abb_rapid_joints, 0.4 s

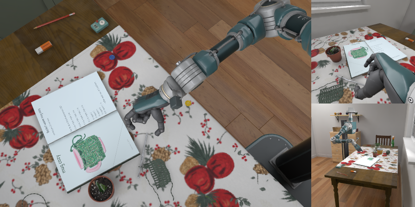R joints -34 44 25 119 35 -46 68, 427 -392 843, 42 40 -81, 69 -72 1, 40, tips 15 8 121, 15 82 116, 6 43 74, -10 40 66, -22 39 60. Torso joints 692. Camera 521 -145 1669, -19 -33 -92, -81 58 -4
MoveAbsJ [-33.5,44.2,25.0,119.4,35.1,-46.2,68.4], vmax, fine, tool0;
g_MoveTo 39.9;
Set_thumb [15.5,7.7,120.5];
Set_index [15.1,81.8,115.8];
Set_middle [6.0,43.4,74.1];
Set_ring [-10.2,39.8,65.9];
Set_little [-21.6,38.9,60.2];
Set_torso [692.1];

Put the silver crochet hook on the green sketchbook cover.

MoveAbsJ [-31.3,43.5,21.8,118.3,31.3,-47.3,68.6], vmax, fine, tool0;
g_MoveTo 15.9;
Set_thumb [16.7,25.2,106.5];
Set_index [17.1,65.3,108.0];
Set_middle [6.0,43.4,74.0];
Set_ring [-10.2,39.9,65.8];
Set_little [-21.4,38.9,60.0];
